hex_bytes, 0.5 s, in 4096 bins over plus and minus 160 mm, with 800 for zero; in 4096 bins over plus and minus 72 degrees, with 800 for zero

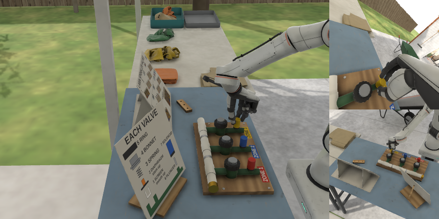R 311 777 1232, 0 100 0, 73 0 68, 28, tips 21 41 177, 34 91 178, 8 91 178, -14 59 87, -31 57 80. Base. Camera 1723, -1 51 86, 100 1 0

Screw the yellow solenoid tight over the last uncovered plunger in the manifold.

7FE8008057FF7FF88AF3B8188B07CF7F87A97EC7F27B07E18018007D78097FC7D9800800800
